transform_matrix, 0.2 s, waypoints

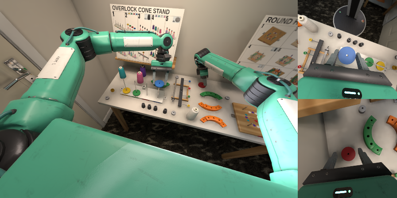R 776 -243 54, -1 -46 -89, -100 0 0, 69. L 551 72 167, -47 -7 -88, -17 98 1, 57. Base. Camera 127 20 586, 56 16 -81, 27 -96 0
right matrix: 0.000 -1.000 -0.005 0.776 -0.885 0.003 -0.465 -0.243 0.465 0.005 -0.885 0.054; gripper: 0.069
left matrix: -0.864 -0.172 -0.473 0.551 -0.157 0.985 -0.073 0.072 0.478 0.011 -0.878 0.167; gripper: 0.057
base: 0.000 0.000 0.000

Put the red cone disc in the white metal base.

right matrix: 0.000 -1.000 -0.005 0.776 -0.885 0.003 -0.466 -0.243 0.466 0.005 -0.885 0.055
left matrix: -0.865 -0.174 -0.470 0.551 -0.159 0.985 -0.073 0.072 0.476 0.012 -0.879 0.161; gripper: 0.047
base: 0.000 0.001 0.000
